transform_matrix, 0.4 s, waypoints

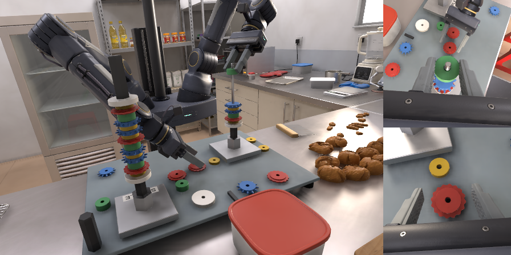R 507 -41 870, 9 70 -71, 99 -13 0, 68. L 469 118 1115, 24 -66 -71, -94 -34 0, 32. Base. Camera 1092 -259 1213, -88 32 -36, 37 92 -8
right matrix: 0.097 0.991 0.094 0.507 0.702 -0.135 0.700 -0.041 0.706 -0.002 -0.708 0.870; gripper: 0.068
left matrix: 0.240 -0.940 0.242 0.469 -0.666 -0.341 -0.664 0.118 0.706 -0.002 -0.708 1.115; gripper: 0.032
base: 0.000 0.000 0.000

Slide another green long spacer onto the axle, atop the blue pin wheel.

right matrix: 0.097 0.991 0.094 0.507 0.702 -0.135 0.700 -0.041 0.706 -0.001 -0.708 0.850
left matrix: 0.241 -0.940 0.242 0.469 -0.666 -0.342 -0.663 0.118 0.706 -0.002 -0.709 1.039; gripper: 0.025
